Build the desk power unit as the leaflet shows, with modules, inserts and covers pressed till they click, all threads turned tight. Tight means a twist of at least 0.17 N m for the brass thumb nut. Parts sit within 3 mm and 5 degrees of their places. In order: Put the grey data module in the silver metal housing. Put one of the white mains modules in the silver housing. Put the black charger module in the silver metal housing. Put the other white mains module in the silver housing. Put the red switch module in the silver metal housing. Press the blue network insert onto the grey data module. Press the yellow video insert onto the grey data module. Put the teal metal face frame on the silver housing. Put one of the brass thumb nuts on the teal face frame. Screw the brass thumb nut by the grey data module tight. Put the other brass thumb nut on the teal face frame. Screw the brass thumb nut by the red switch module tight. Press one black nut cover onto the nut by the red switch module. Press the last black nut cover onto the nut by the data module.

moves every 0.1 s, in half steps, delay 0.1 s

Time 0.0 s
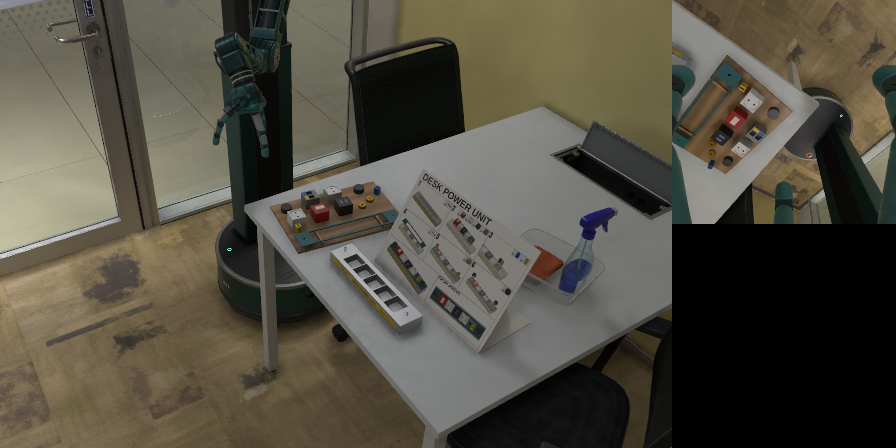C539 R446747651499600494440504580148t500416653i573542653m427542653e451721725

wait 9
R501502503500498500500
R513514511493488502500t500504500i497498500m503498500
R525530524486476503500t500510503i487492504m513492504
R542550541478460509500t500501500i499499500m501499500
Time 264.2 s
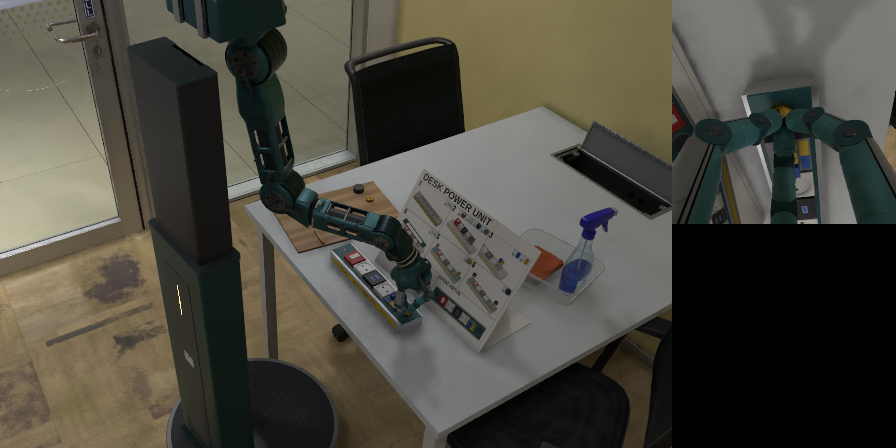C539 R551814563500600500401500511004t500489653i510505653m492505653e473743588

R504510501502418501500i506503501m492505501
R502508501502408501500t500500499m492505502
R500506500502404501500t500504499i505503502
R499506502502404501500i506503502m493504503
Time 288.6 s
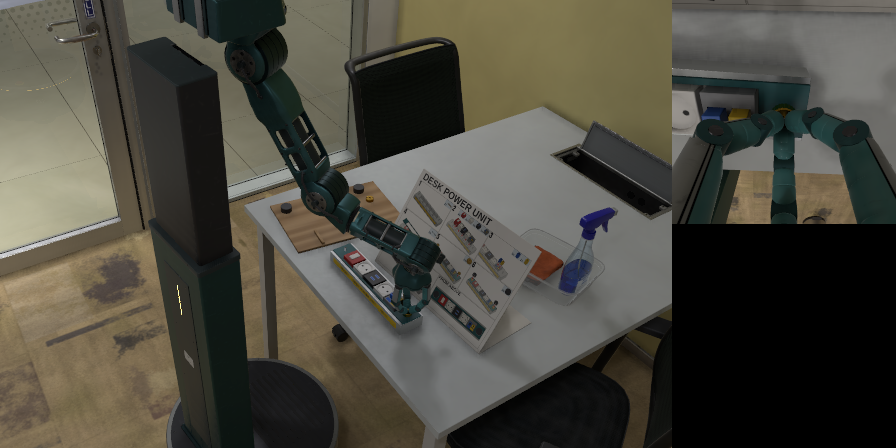C539 R551814563500600499500499400003t500490652i509505652m491505652e496735574

R499516502501616498500
R499516502501616498500
R499516502501616498500
R499516502501614498500
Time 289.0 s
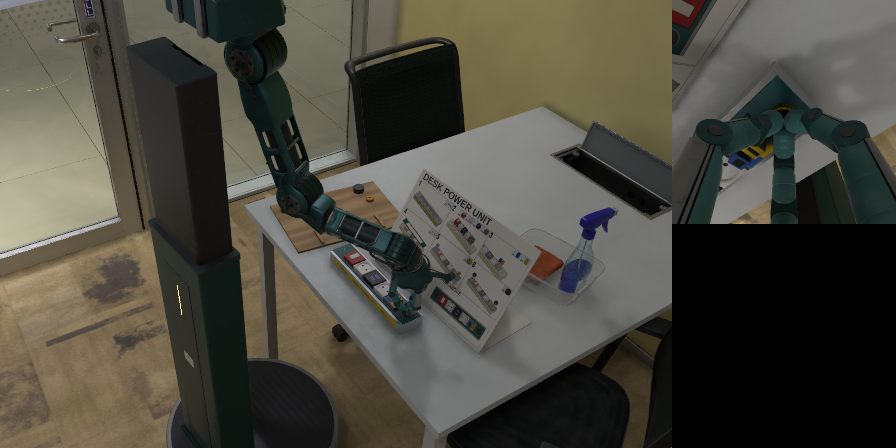C539 R551814563499600499426499433003t500490652i508505652m491505652e482741581

R499516502501604498500
R499516502500592500500t500498502i501501501
R499512502501570498500
R500502500501538498500
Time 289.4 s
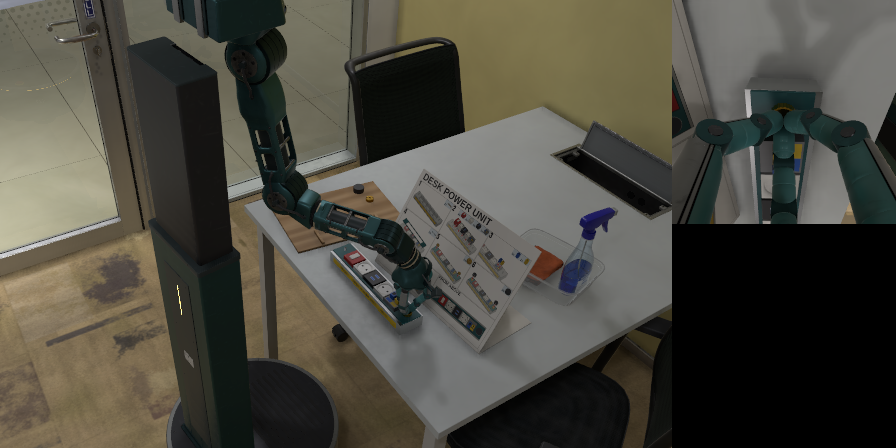C539 R551814563499600500400499500003t500490652i508505652m492505652e474743587

R500498500
R502498501500504500500m499500500
Rt500498500i500500499
Rt500498500
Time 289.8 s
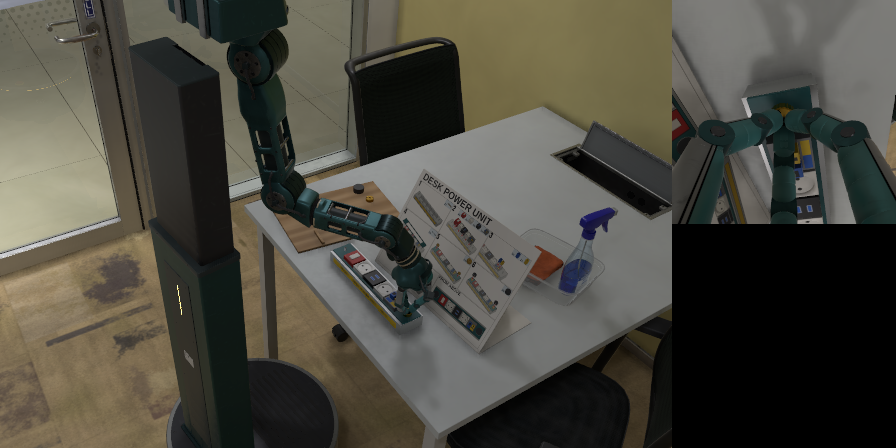C539 R551814563499600500401499517003t500490653i509505653m492505653e473744588

Rt500500499
Rt500501499
R500500500501500498500
R500500500501484498500t500497500i504502501m496502500
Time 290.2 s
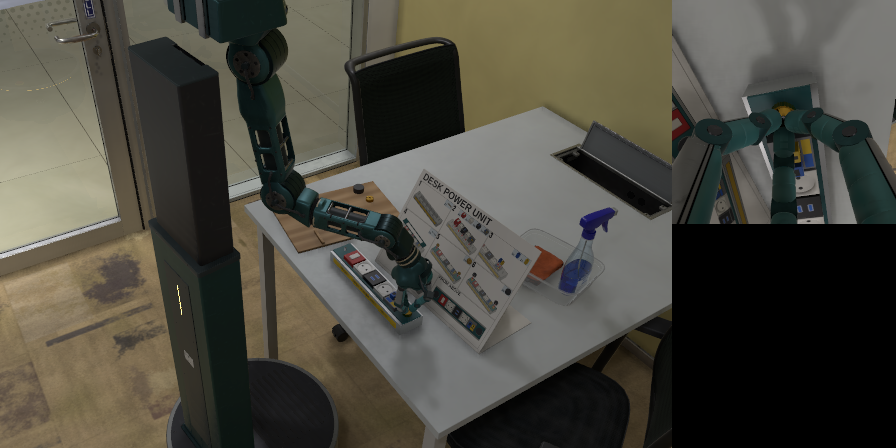C539 R551814563500600500401500517004t500489653i509505652m491505653e473743588

R498500499500452500500i504502500
R498500499500426500500i503502500
R500498500501410498500
R503498499501404498500
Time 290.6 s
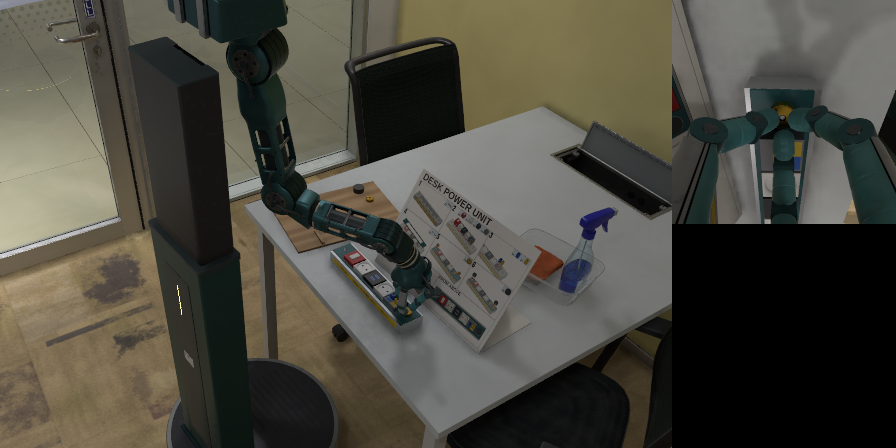C539 R550814563500600500401500487011t500486653i512507652m488507653e474743586

R503500499500402500500
R501500498500400500500
R501500498500400500500
R501498498502410501500t500497499i503501500m498501499
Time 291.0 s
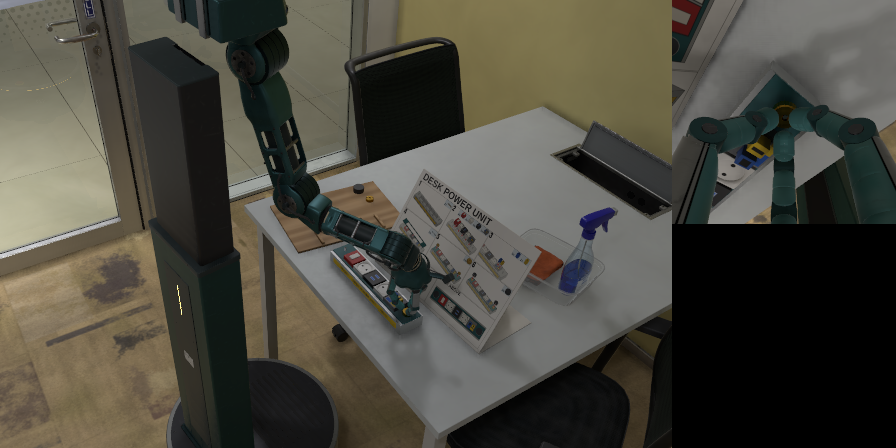C539 R551814563500600500434500425012t500486653i512507652m488507653e482741580

R500498500502446501500t500492499i507504500m493504499
Rt500491500i508504500m492504500
R499502502499498502500
R500500500
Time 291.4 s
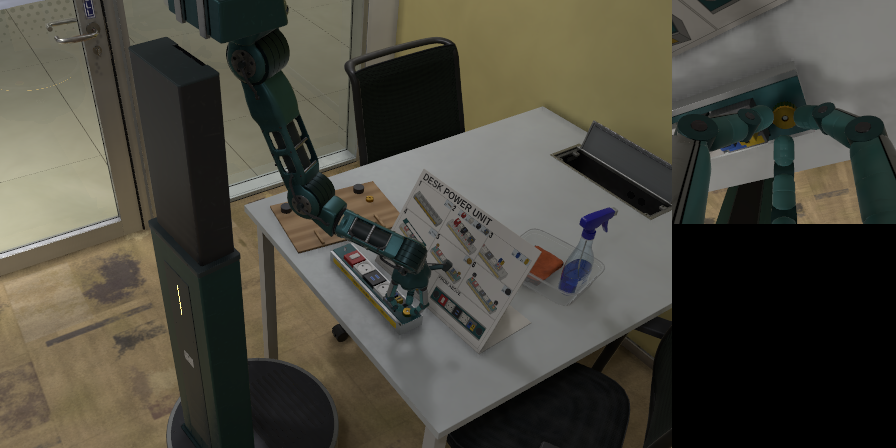C539 R551814563500600501470501404024t500479652i517510652m483510652e489738576

hold
R500502500
R500510500
R500516500
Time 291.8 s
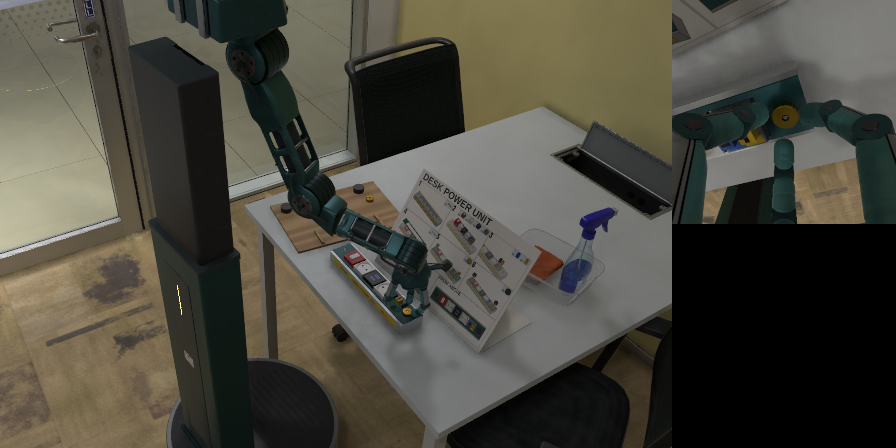C539 R551814563500600501471500404030t500476652i520512652m480512653e490738576

R500518500
R500514500
R500508500
Rt500503500i497499500m503498500
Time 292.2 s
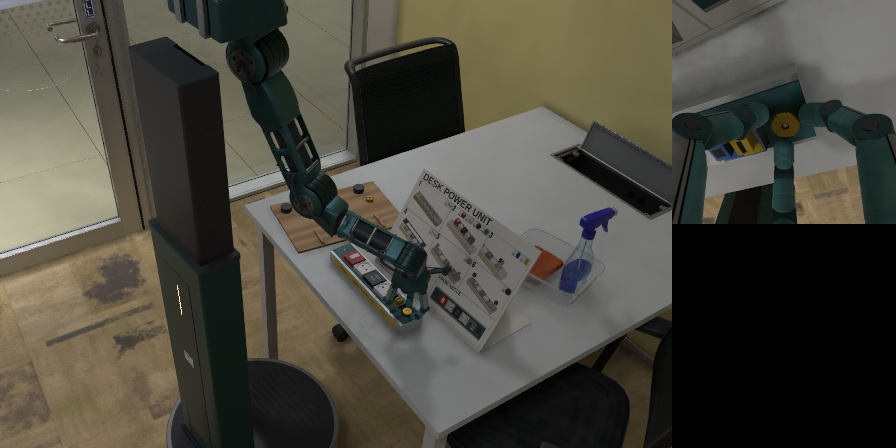C539 R551817563500600501470500404030t500477652i520512652m480512653e491737576

Rt500505500i496498500m505497500
Rt500505500
Rt500505500i496498500m505497500
Rt500501500i500500499m505497500
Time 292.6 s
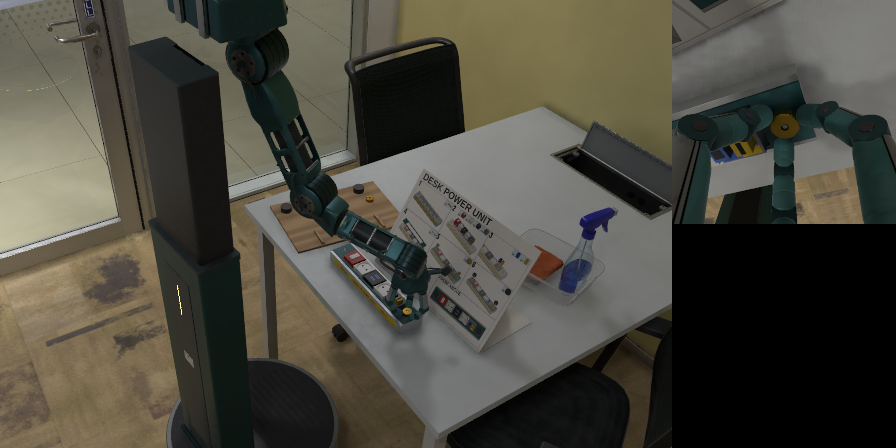C539 R551817563500600500470500404023t500481653i518510653m484510653e491737576

Rt500509496i488493494m512493494
Rt500524486i470483479m530483478
Rt500537473i457475460m541476458
Rt500538471i456475455m543475454
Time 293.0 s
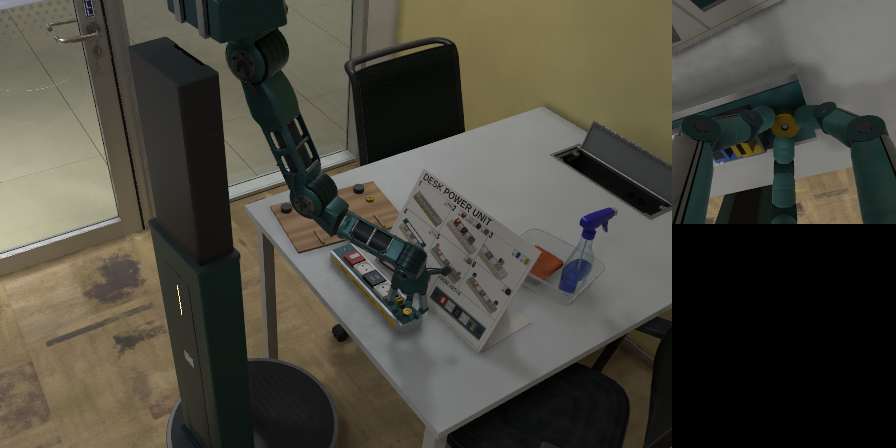C539 R551817563500600500470500404018t500483652i516509652m486508652e491737576

Rt500537472i457475456m542476455
hold
Ri457475457
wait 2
R500498500500502500500
R500498500500512500500
R500498500500522500500
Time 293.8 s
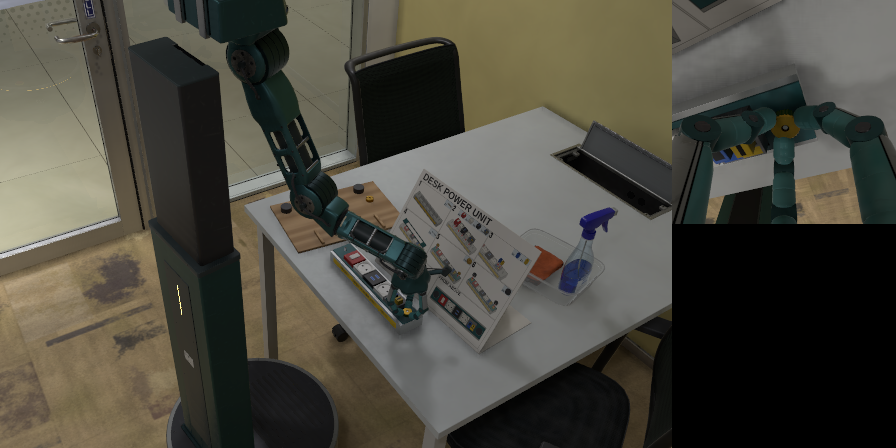C539 R551817563500600500470500405017t500484651i516509651m487508651e491737576

R500498500501528498500
R500498500501530498500
R500498500500530500500
R500498500500528500500
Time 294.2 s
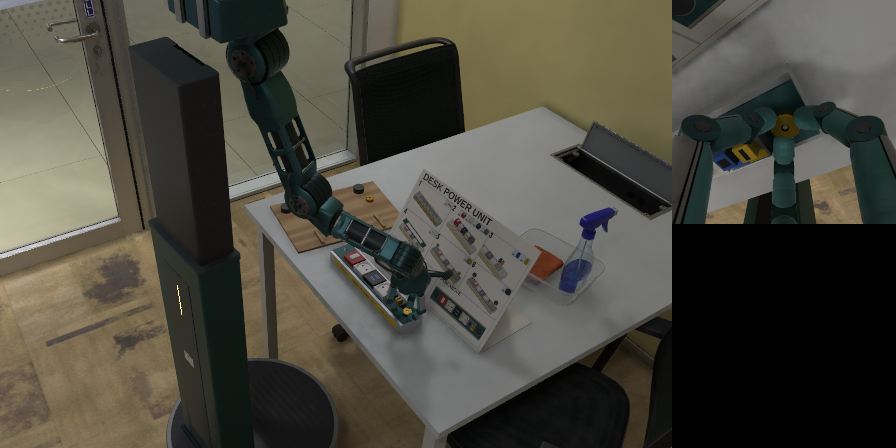C539 R551817563500600501453501412017t500484651i516509651m487508651e487739577

R500498500500528500500
R500498500500526500500
R500498500500516500500
hold
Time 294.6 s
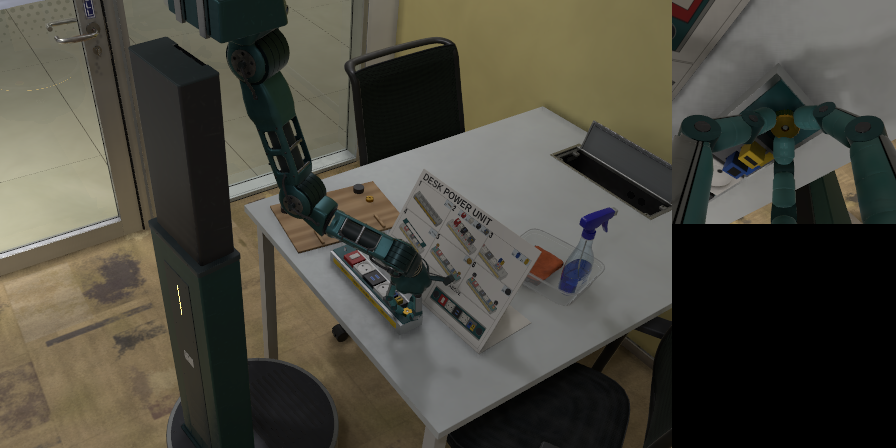C539 R551818563500600501436500423017t500484651i516509651m487508651e484740579

hold
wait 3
R499496497
hold
hold
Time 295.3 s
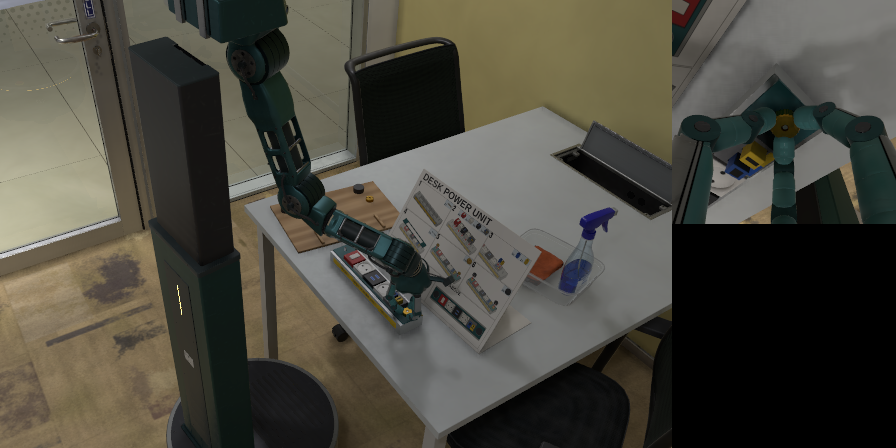C539 R551817563500600501434500425017t500484651i516509651m487508651e484740580

Rt500527483i466480473m534481472
Rt500509496i489493494m511494494
Rt500499500i500500501m500500501
Rt500499500i501500500m499500500
Rt500499499i501501499m499501499
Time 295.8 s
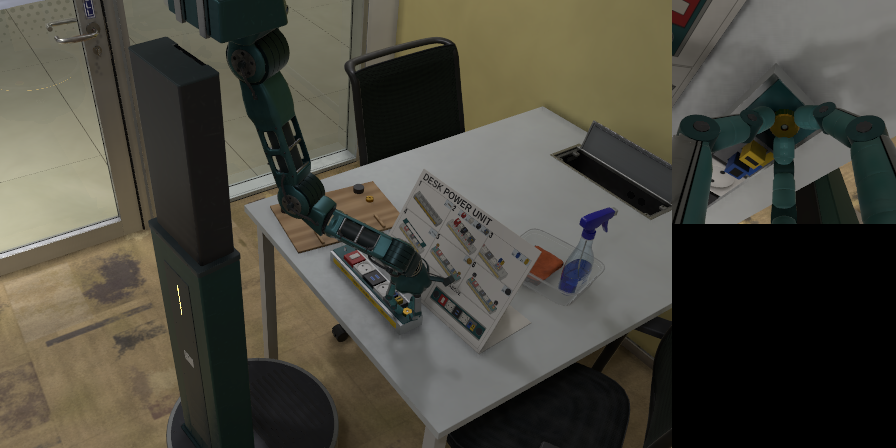C539 R551817563500600501434501425019t500482652i517510652m485508652e484740580

R500500500t500499499i502501499m499501499
Rt500499499
hold
Ri500500501
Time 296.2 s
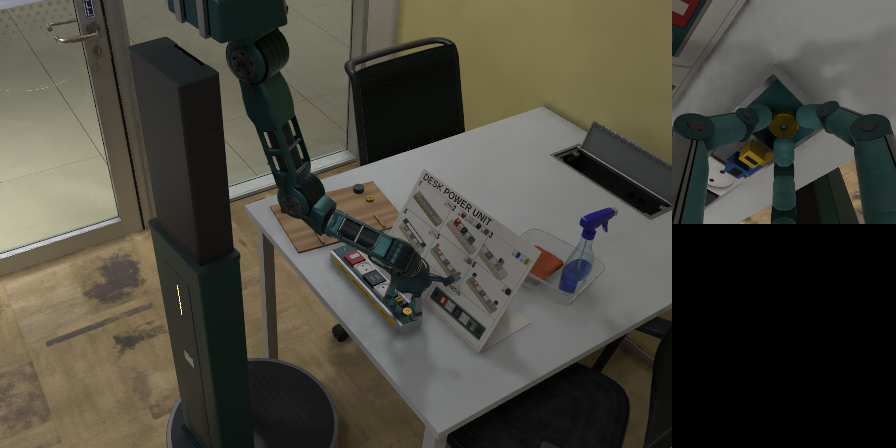C539 R551817563500600501434501425024t500479651i519511651m483510652e484740580

Ri499500500
hold
Rt500501500
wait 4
R499502502
hold
hold
R500500500500496500500
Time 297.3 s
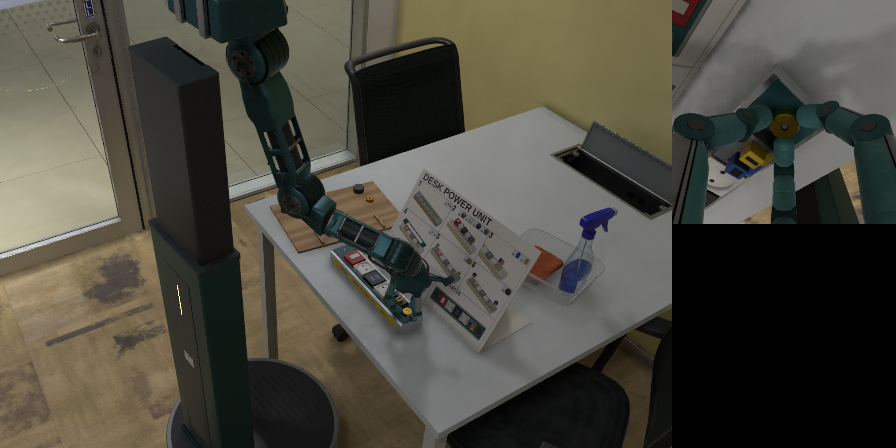C539 R551817563500600501434501425024t500480651i518511652m483510652e484740580

R500498500500476500500
R500496500500456500500
R500496500500446500500
R500496500500446500500
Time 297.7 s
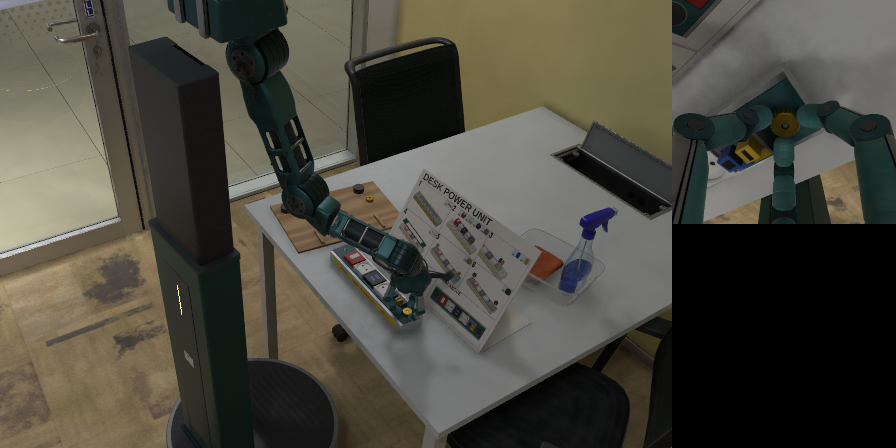C539 R551817563500600500452500412024t500480651i519511652m483510652e486739578

R500500500500466500500
R500504500500488500500
R500504500
Rt500500502i499499501m501499501
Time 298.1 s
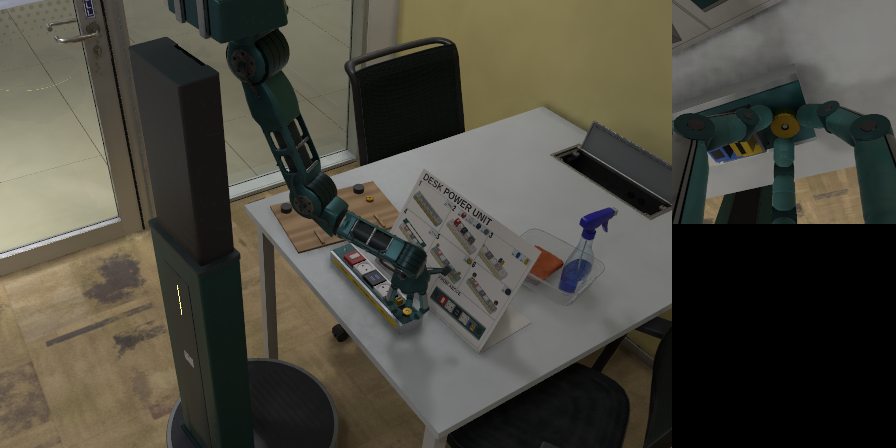C539 R551817563500600500471500404024t500480651i519511652m483510652e491737576

Rt500502502i497498501m503498501
Rt500503501m504498500
Rt500506500i500500499m501500500
Rt500509496i489494494m511494494
Rt500524486i471483479m529483478
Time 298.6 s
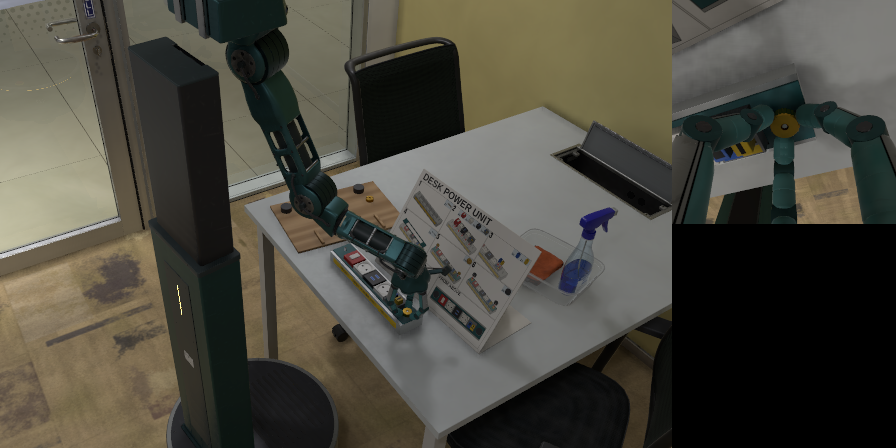C539 R551817563500600500471500404021t500482653i518510653m484509653e491737576

Rt500535474i458476461m542476459
Rt500538470i455474455m544475453
Rt500537471i456475456m544475454
Rt500536472
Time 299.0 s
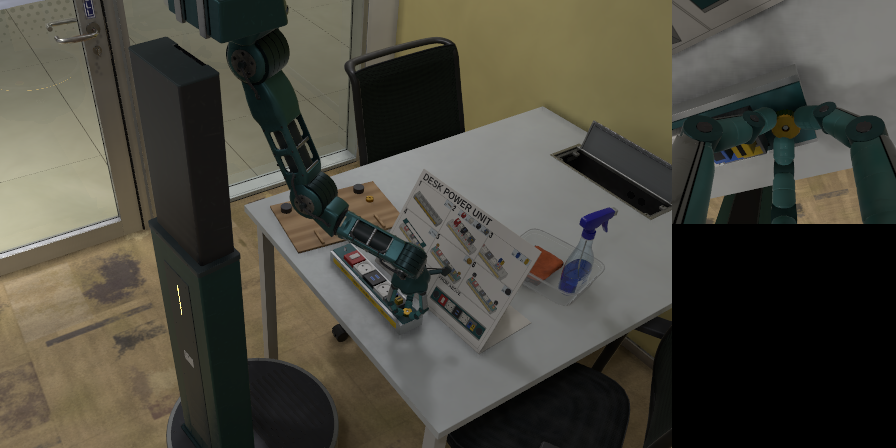C539 R551817563500600500471500404017t500484651i516509651m486508651e491737576

R500498500500502500500
R500498500500512500500m543475455
R500498500500522500500
R500498500500528500500
R500498500500528500500
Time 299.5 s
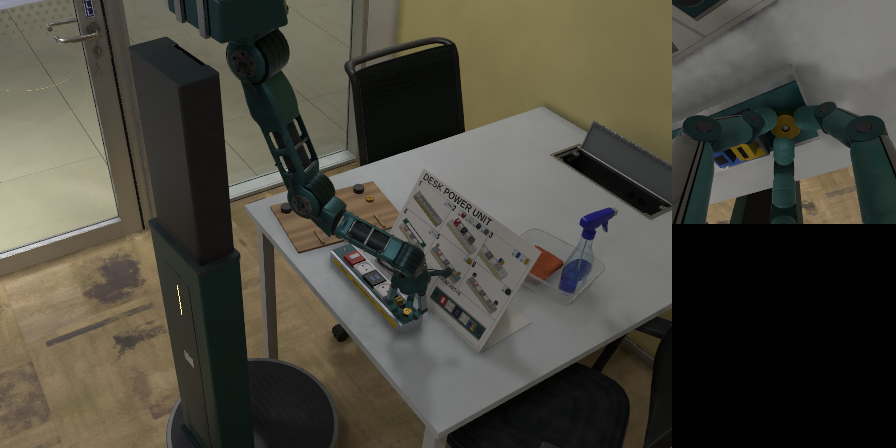C539 R551817563500600500461500408017t500484651i516509651m486508651e490738576

R498498499501528498500
R498498499501528498500
R498498499500530500500
R500498500500528500500
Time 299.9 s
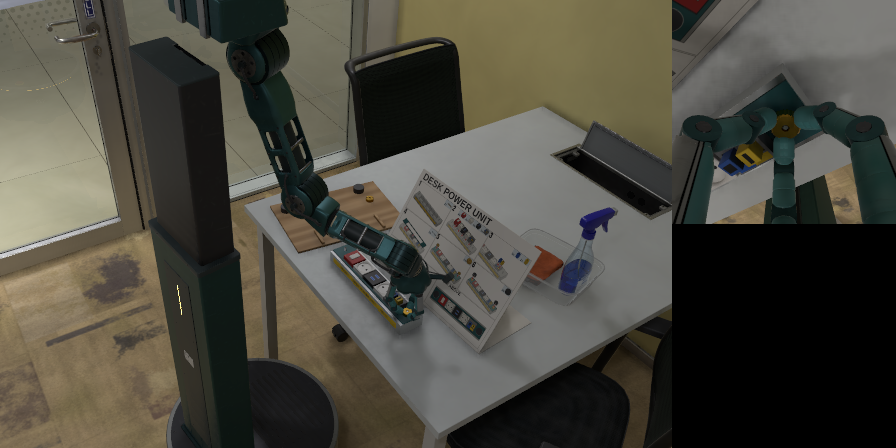C539 R551818563500600501442501418017t500484651i516509651m486508651e486740578

R498498499500516500500
hold
hold
Rt500529481i464480471m536480469
Rt500511495i486492493m514492492
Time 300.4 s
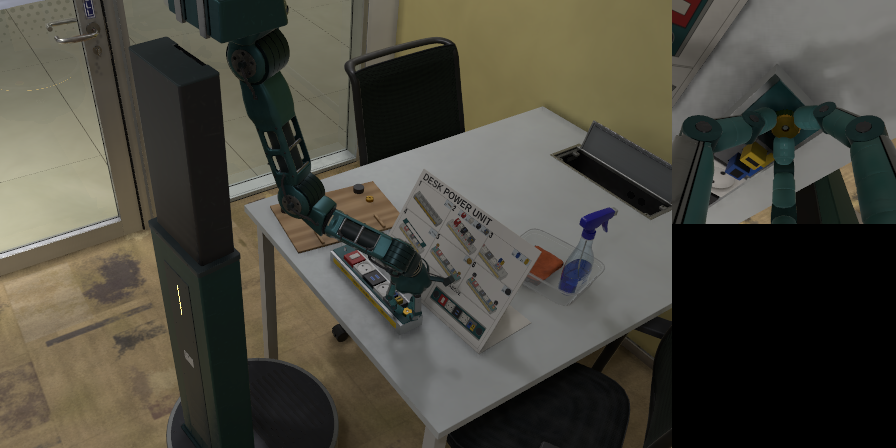C539 R551817563500600501434501425017t500484651i516509651m486508651e484740580

Rt500499500i500500501m500500501
Rt500499500i501500500m499500500
R500500500t500499499i501501499m499501499
Rt500499499i501501499m499501499
Rt500499499i502501499m498501499
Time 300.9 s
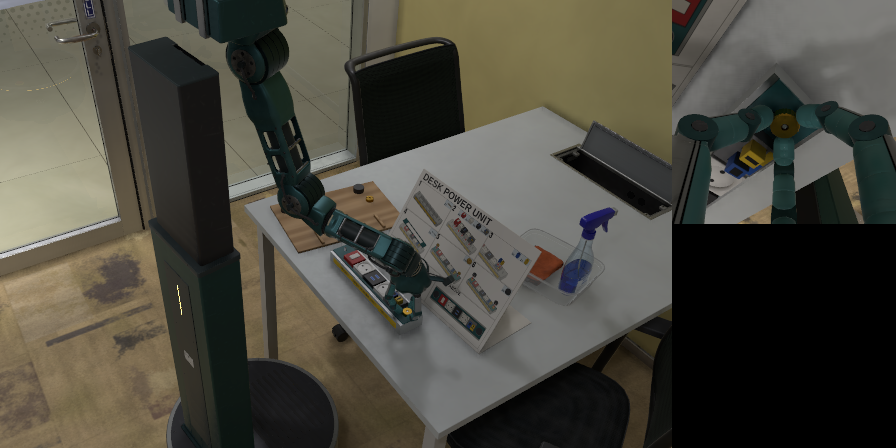C539 R551817563500600501434501424023t500481652i518510652m484509652e484740580

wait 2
Ri499499500
hold
Rm499501501
hold
R500500500500498500500
R500498500500478500500
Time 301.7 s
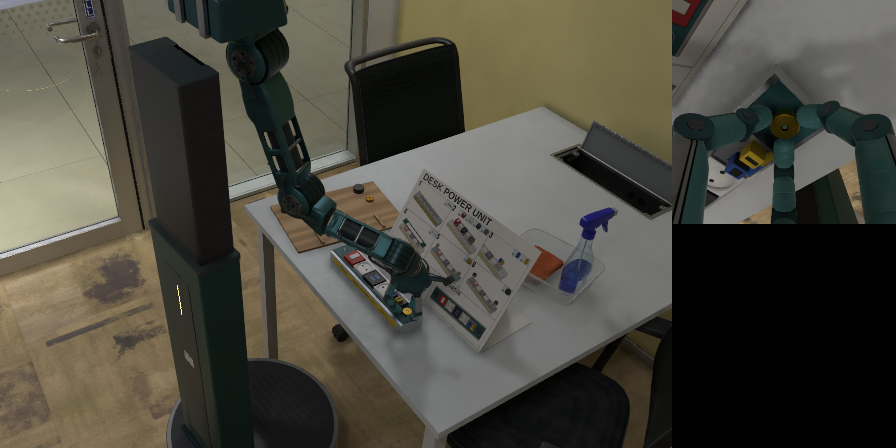C539 R551817563500600501435501424024t500480651i518511651m483510651e484740580

R498496499500456500500
R500496500500446500500
R500496500500448500500m501500500
R500500500500466500500
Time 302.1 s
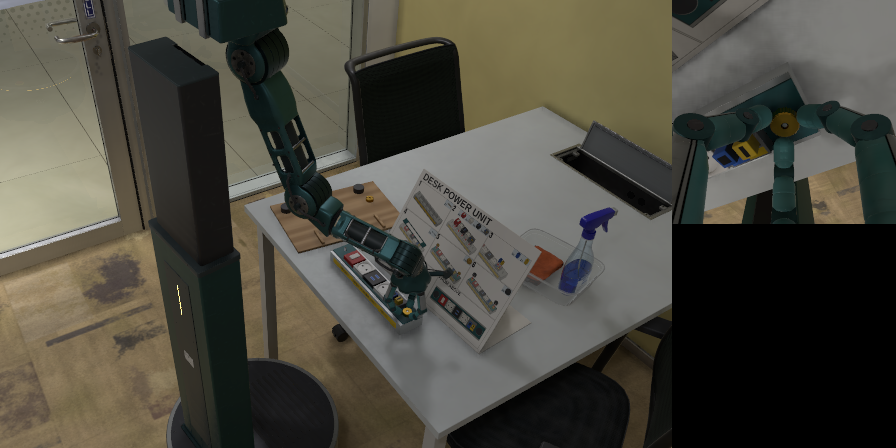C539 R551817563500600501461501408025t500480651i518511651m482510652e488739577

R500506500500486500500
Rt500499500m499501500
Rt500500501i500500501m501499500
Rt500502501i498499501m503498500
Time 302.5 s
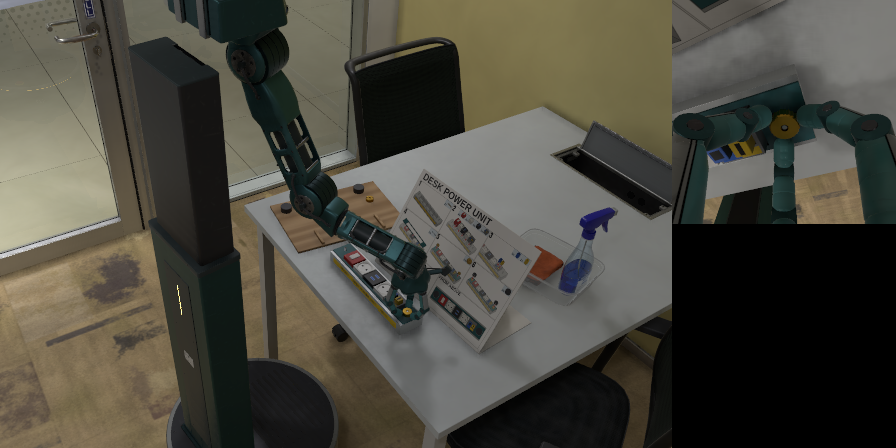C539 R551817563500600500471501404025t500479651i518511651m482510652e491737576

Rm503498501
Rt500504500i497498500m503498500
Rt500506497i492495496m508495496
Rt500522488i473484482m527484481
Rt500534476i460477463m540477462
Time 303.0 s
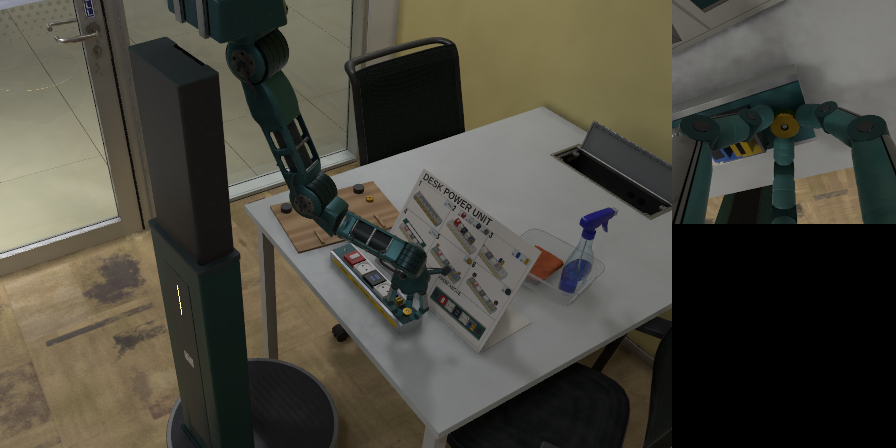C539 R551817563500600500471501404021t500481652i517510652m484509653e491737576

Rt500537472i457475456m543475455
Rt500536473i457475457m542476456
Rt500535474i458476458m542476457
R500498500500502500500
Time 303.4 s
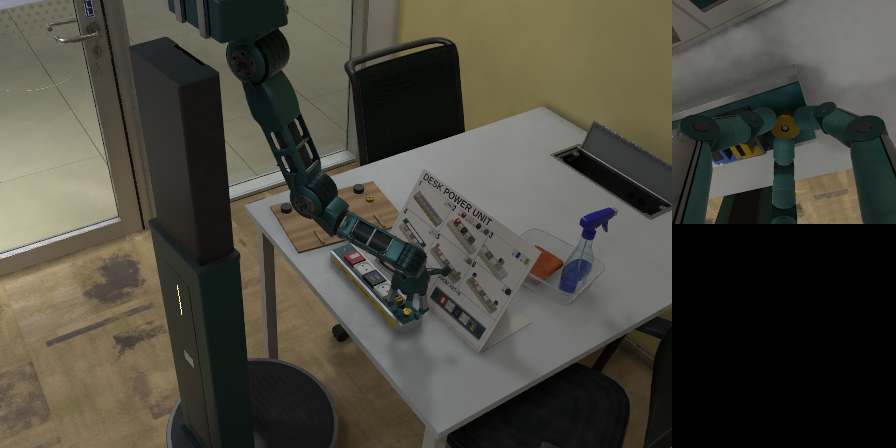C539 R551818563500600501471501404017t500484651i516509651m486508651e491737576

R500498500500512500500
R500498500500522500500
R500498500500528500500
R500498500500530500500
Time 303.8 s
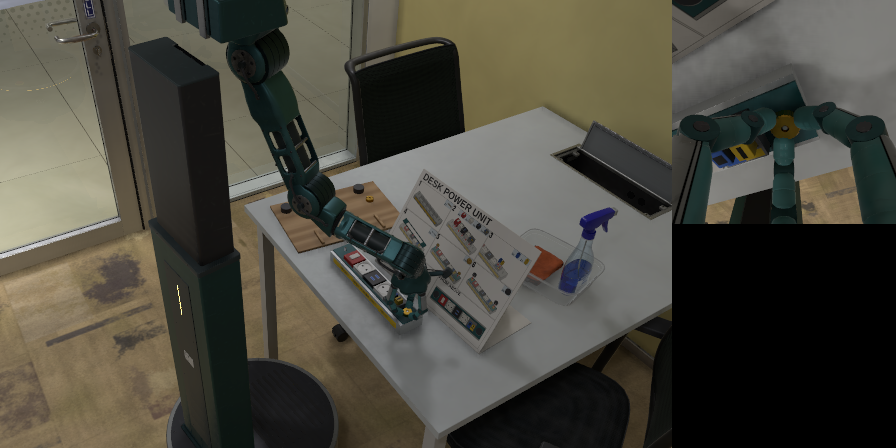C539 R551818563500600501461500408017t500484651i516509651m486508651e490738576

R500498500500528500500
R500498500500528500500
R500498500501528498500
R500498500501528498500
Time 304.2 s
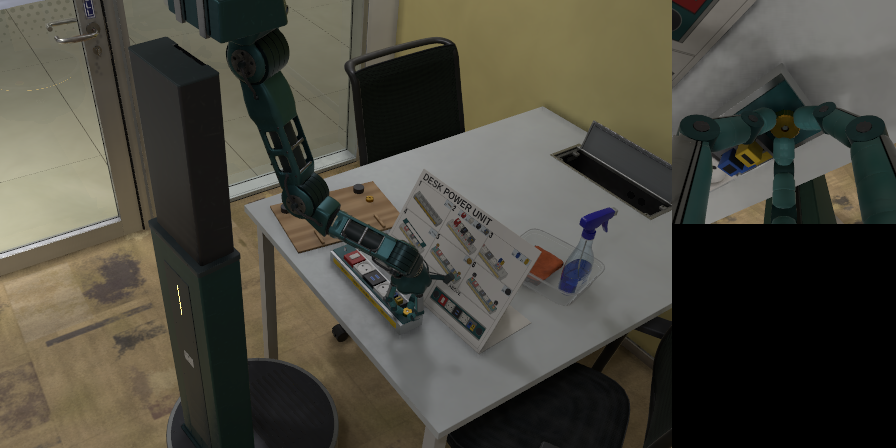C539 R551818563500600501442500418017t500484651i516509651m486508651e486739578

R500498500500518500500
hold
hold
hold
hold
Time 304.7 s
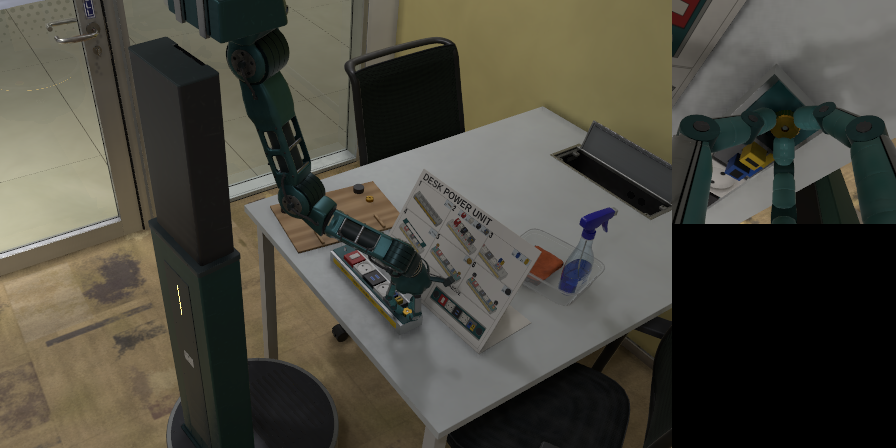C539 R551818563500600501434501425017t500484651i516509651m486508651e484740579

R498496499
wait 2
Rt500528482i465480471m535480470
Rt500510495i486492493m514492492
Rt500499500i500500501m500500501
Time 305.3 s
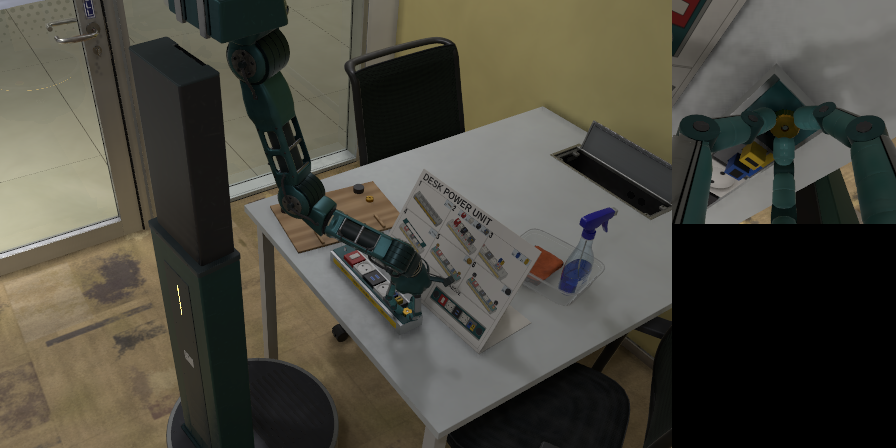C539 R551818563500600501434501425017t500483651i516509651m486508651e484740580

Rt500499500i501500500m499500500
R500498500t500499499i501501499m499501499
Rt500500499
Ri500500499
hold
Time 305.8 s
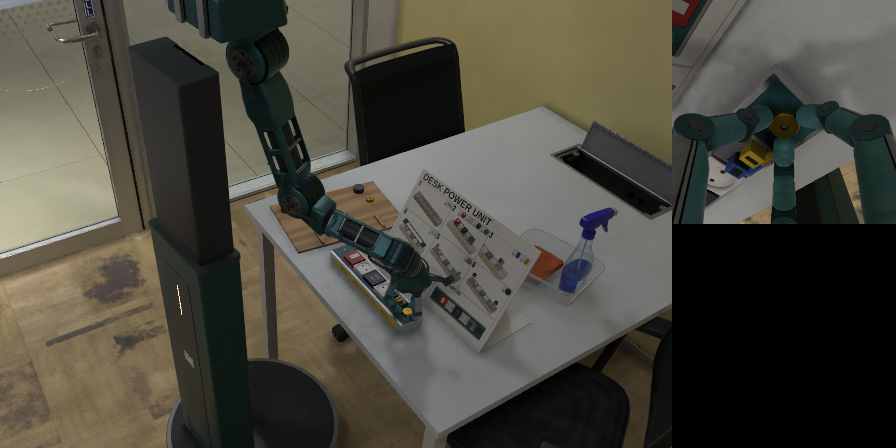C539 R551817563500600501434501425023t500480651i518510651m484509651e484740580

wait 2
R500484500t500499501
R500472500t500506498i490494496m510494496
R498478499t500518491i477486486m523487485
Rt500529481i465480471m535480470
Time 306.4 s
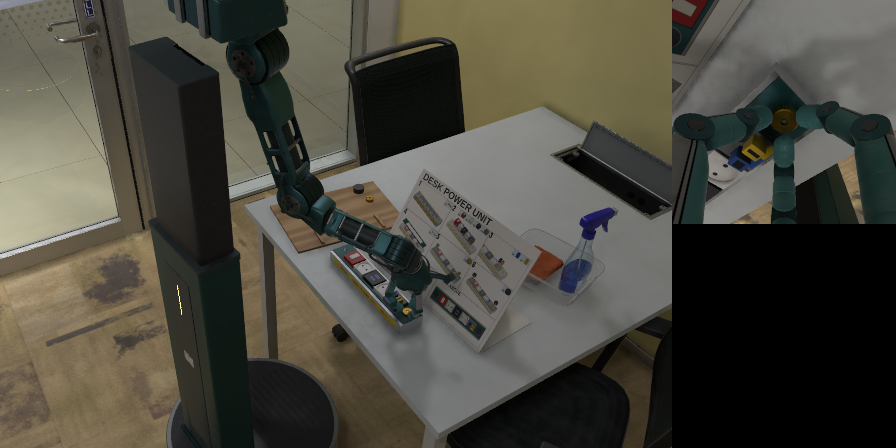C539 R551814563500600501434501425020t500481651i516509650m486508650e483741580

R500500500500502500500t500493504i508505505m492505505
Rt500492507i507504507m493504508
hold
Rt500500502i501501503m499501503
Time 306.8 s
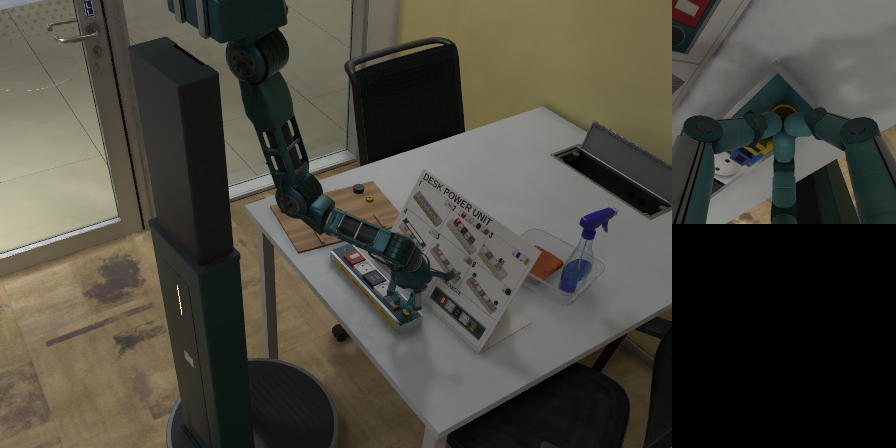C539 R551813563500600501434501425008t500486650i511506649m491505649e483741580

Rt500504500i498499501m502499500
Rt500505500i497498500
Rt500506498i492495496m508495496
Rt500520488i474485481m526485481
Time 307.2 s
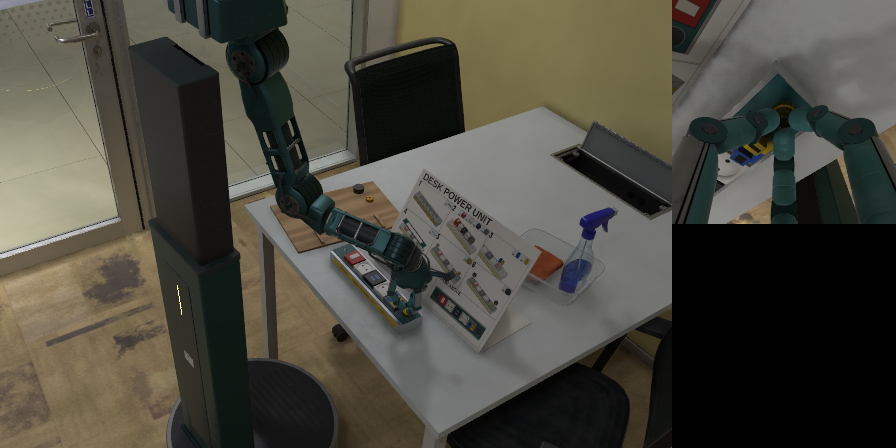C539 R551813563500600501434501425008t500488652i511507652m490506652e483741580

Rt500503499i496498498m504498498
Rt500505498i493496496m507496496
Rt500499501i501501501m499501501
R500502500498498499500t500497501i503502502m497502502
Rt500499500i500500501m501500500
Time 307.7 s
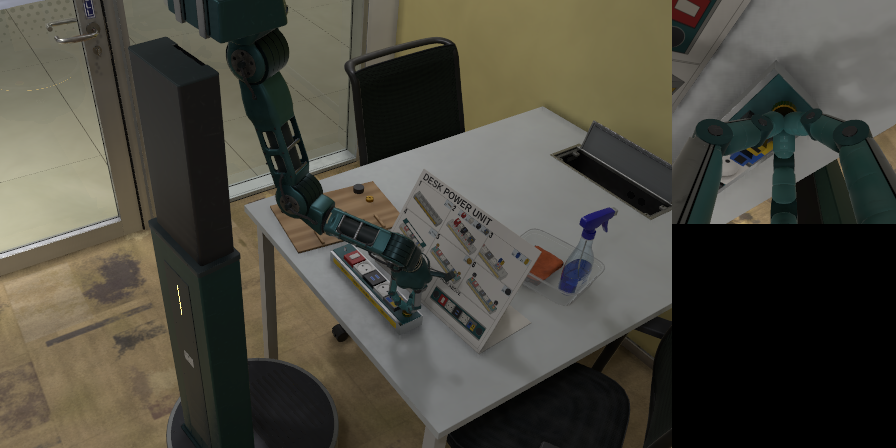C539 R551813563500600501434501425000t500491651i507504651m493504651e483741580

Ri499500499m501499499
Rt500509496i489494493m511494493
R500500500500494500500t500515492i482489487m518489487
R500500500499460502500t500515492i482489487m519489487
R501500498499422502500t500508496i490494493m511494493
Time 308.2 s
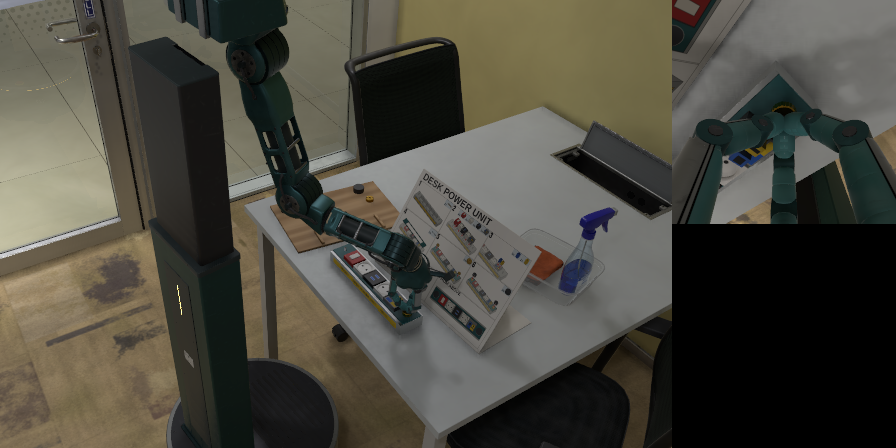C539 R551814563500600500435500424000t500493650i506504650m494503650e483741580

R503500499500402500500t500501499i498499498m503498498
R502500501502400501500t500498500i501501500m499500500
R500500500502400501500
R500498500500398500500
